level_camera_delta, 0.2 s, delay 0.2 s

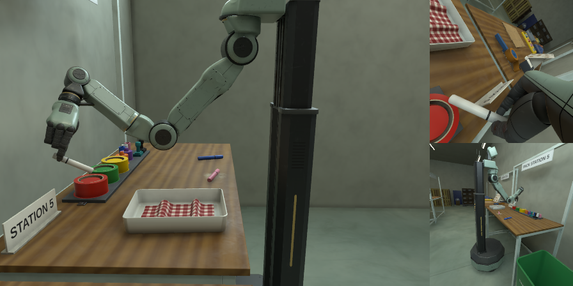R -476 246 924, -28 96 -9, 28 0 -96, 3, tips 19 41 148, 21 72 150, 8 54 76, -13 51 67. Base. Camera 1246, 0 22 98, 100 -1 0

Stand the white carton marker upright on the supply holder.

R480485613498507524497t502514496i502487496m500499501r500500500 B500500500
